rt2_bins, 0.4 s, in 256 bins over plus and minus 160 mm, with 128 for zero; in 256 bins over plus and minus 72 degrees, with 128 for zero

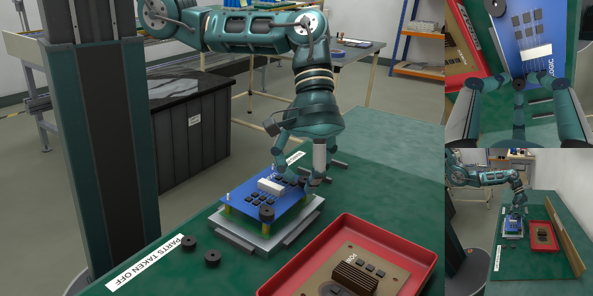R 465 182 86, -1 0 -100, -88 47 0, 36, tips 0 -26 152, 23 13 152, -23 13 152. Base. Camera 849 -243 428, -75 49 -46, 55 84 0

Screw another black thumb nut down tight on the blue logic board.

0 128 128 128 128 128 192 210 128 133 128 125 126 128 131 127 128 128 128 128
